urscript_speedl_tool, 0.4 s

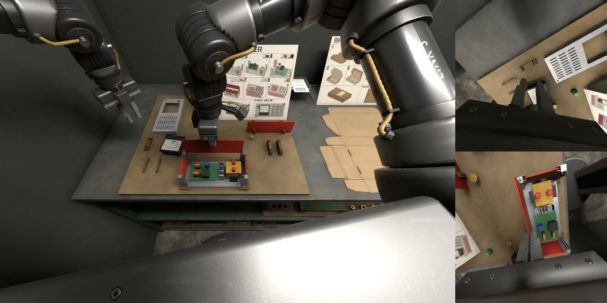R -48 389 311, 0 100 0, 0 0 -100, 2. L -329 378 413, 0 100 0, 68 0 73, 21. Base. Head -11 55. Camera 544, 0 82 57, 100 0 0

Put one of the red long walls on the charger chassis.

speedl(in_tool([0.001, -0.001, 0.088, 0.00, 0.00, 0.00]), a=5) # right
rq_move(254) # right
speedl(in_tool([0.000, 0.000, 0.000, 0.00, 0.00, 0.00]), a=5) # left
rq_move(207) # left
set_base([0.000, 0.000, 0.000])
set_head([0.00, 0.00])
